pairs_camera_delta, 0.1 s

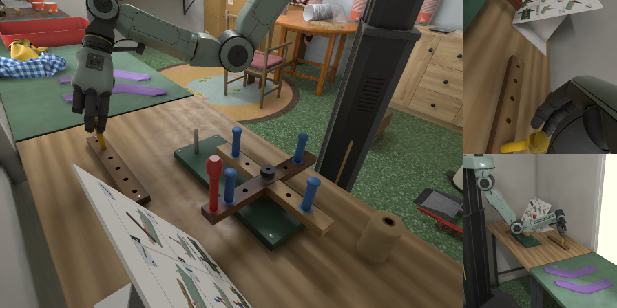R -336 -84 666, -34 80 49, 26 58 -77, 39, tips 20 27 149, 31 85 150, 8 85 150, -13 48 80. Base. Camera 448, 5 -81 -59

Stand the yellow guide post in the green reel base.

position x=+0 y=+0 z=+0 grip=-2 thumb thumb_x=+0 thumb_y=+2 thumb_z=+0 index index_x=+0 index_y=-2 index_z=+0 middle middle_x=+0 middle_y=-2 middle_z=+0 ring ring_x=+0 ring_y=+0 ring_z=+0 | base forward=+0 left=+0 turn_left=+0.0
